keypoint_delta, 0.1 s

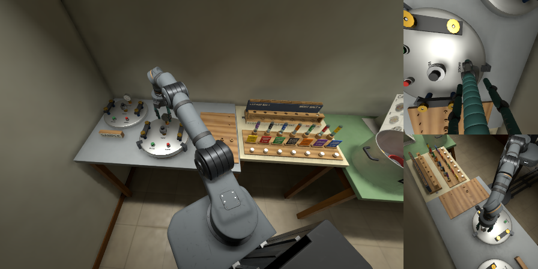R -233 715 728, -5 99 10, -70 -10 71, 70. Base. Head -28 51. Camera 836, 0 78 63, 100 0 0

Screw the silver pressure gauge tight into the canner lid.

R496501494473496528527504472 B500500500
